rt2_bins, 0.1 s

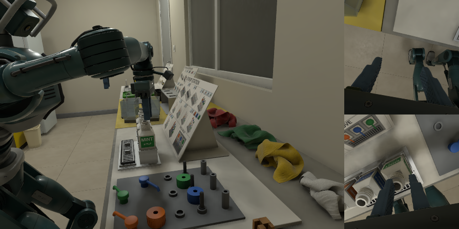R 429 -153 190, 2 0 -100, -41 -91 0, 26. L 344 287 252, 1 0 -100, -18 -98 0, 65. Base. Camera 241 -903 392, 33 91 -26, 93 -36 -5

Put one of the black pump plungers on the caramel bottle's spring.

0 136 110 121 128 128 105 196 128 128 128 128 128 128 104 128 128 128
